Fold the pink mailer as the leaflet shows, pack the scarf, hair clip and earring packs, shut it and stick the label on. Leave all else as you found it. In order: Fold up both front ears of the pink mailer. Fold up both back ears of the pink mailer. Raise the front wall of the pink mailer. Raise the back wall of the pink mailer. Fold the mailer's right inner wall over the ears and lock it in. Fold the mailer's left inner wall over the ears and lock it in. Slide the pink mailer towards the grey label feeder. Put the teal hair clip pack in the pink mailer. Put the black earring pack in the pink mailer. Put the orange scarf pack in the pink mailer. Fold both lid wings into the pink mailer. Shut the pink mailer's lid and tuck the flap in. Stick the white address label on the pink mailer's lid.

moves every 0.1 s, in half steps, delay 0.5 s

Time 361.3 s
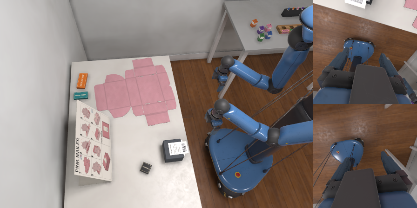C560 R617812469500600500480500598094e690771443 L593799387500600500479500598094e664764357

hold
B501498500
B504493500
B508486501
B512478501
B515471501
B518465501
B521460502
B524455502
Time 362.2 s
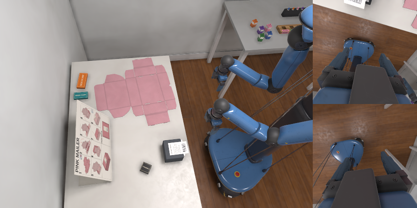C560 R615811471500600500480500598094e688771446 L592799389500600500479500598094e662764360

B527451502
B529448502
B530444502
B531441502
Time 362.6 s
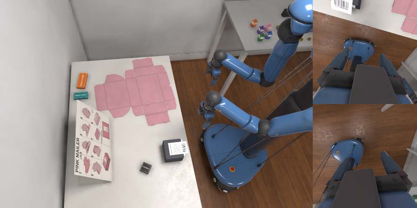C560 R603812485500600500479500598094e677771459 L580799402500600500479500598094e651764373

B532440502
B533440503
B532440503
B532440502
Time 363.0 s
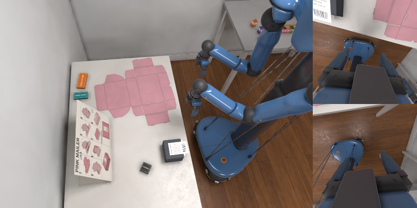C560 R586812504500600500479500598094e659771479 L563799421500600500478500598094e634764393

B531442502
B529445502
B527449502
B526453502
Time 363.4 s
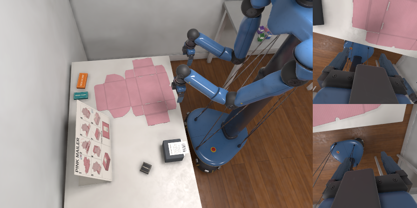C560 R565812527500600500478500597094e639771502 L543799444500600500478500597094e614764416

B523457502
B520462502
B517469501
B514475501
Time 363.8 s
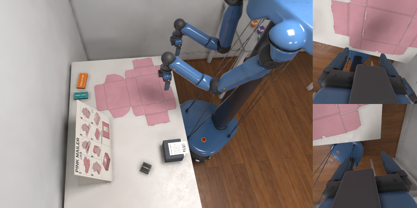C560 R546812548500600500477500597094e620771523 L524799465500600500477500597094e596764437

B510481501
B506488501
hold
hold
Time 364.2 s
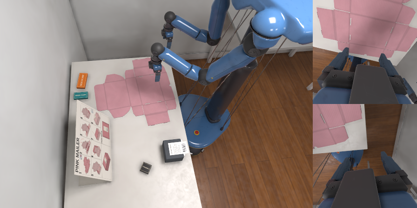C560 R532812562500600500477500597094e607771538 L511799479500600500476500597094e583764451

hold
hold
hold
hold
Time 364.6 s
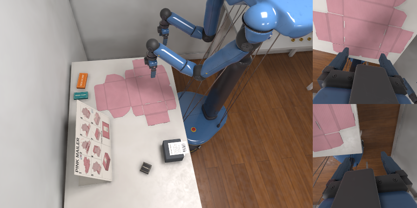C560 R528812567500600500476500597094e602771542 L507800484500600500476500597094e579764456

hold
hold
hold
hold
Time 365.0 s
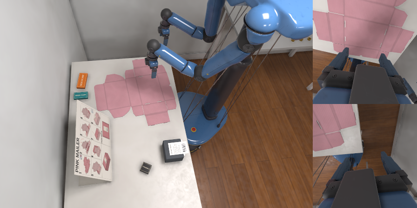C560 R529811566500600500476500597094e602771542 L508799483500600500476500597094e579764455

R488522453497500501460 L529524465501500503460
R476546411494498504460 L558548435501500507460
R477556396495498506460 L569556423501500507460
R482558394493500510500 L570554421501500507460
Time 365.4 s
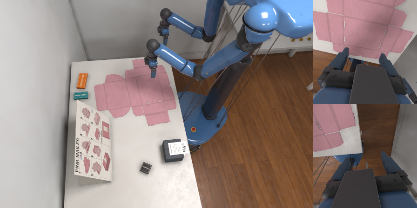C560 R528812566500600500476500597094e602771542 L507799483500600500476500597094e579764456

R488556393490498515500 L570556421501500507473
R490550401491498518467 L566556424500500509500
R494530441 L565556426500500509500
R498510481 L567556427501498507500
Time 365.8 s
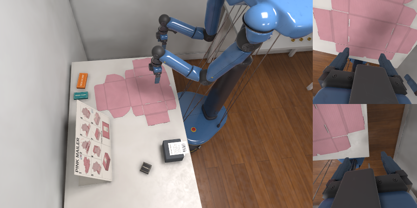C560 R524820551498600497476502597094e605771545 L517808472496600501476498597077e593770448

L568554425501498507500
R500500500497500501500 L562550428499500506500
L538530457498500504500
L514510487499500502500
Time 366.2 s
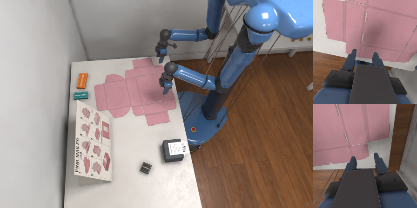C560 R522830532488599493475504597050e608771550 L533820454490599502477496597050e617772441

R500500500
hold
L497500501
hold
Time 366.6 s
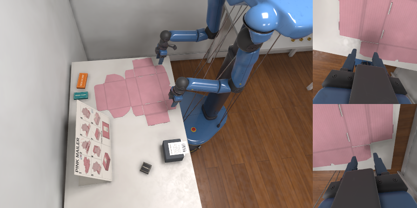C560 R522830531488599491475505597050e608771549 L545830441485599502476494597050e633771442

R500516500502500496500 L499516502500500496500
R500544500504500488500 L498544508504500488500
R499562502504500484500 L494560512504500484500
R498566504505502482500 L493566514505500482500
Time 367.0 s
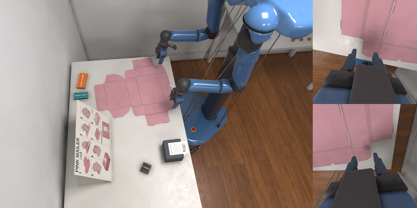C560 R522830531488599491475505597050e608771550 L545830441485599502476494597050e634771442

R497558501505502487500 L495558511505500487500
R499540497 L497540505
R503524499 L501524503
R504514500 L504514502
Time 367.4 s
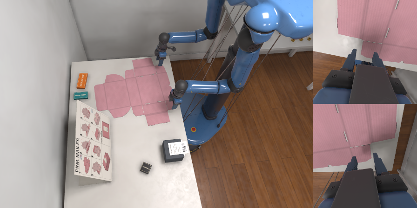C560 R522839531495600493475505597050e603771549 L545839442493600504476495597050e628772442

R503510499 L504512502
hold
hold
R504508497 L504508505
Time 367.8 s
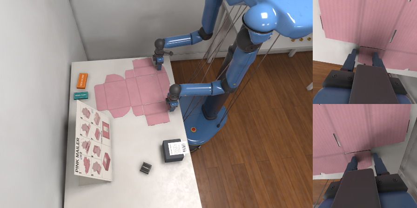C560 R522849531501600495476505597050e598772548 L543848444499600506475494597050e622772442

R505504494 L503504511
R508504484 L501504521
R509504478 L499504524
R506502483 L499502520
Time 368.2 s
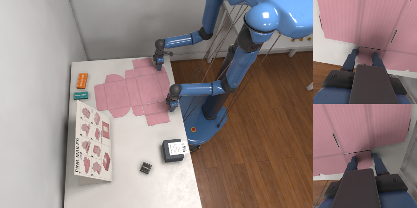C560 R522849531501600496476504597050e598772548 L543849444498600504476495597050e622772442

R506502485 L498500517
R505500487
R504498488 L498498513
R504496488 L496494512
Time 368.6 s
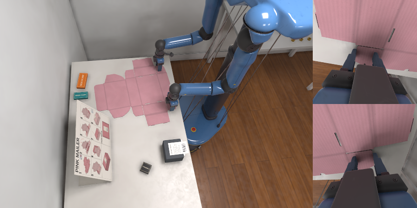C560 R522848530501600497476503597051e598772548 L543848445499600504476496597052e622772442

R504492488495500497507 L496490512504500500507
R504482488 L495482513
R506476485494500499500 L494474515
R506470480492500498500 L493468521507500504500
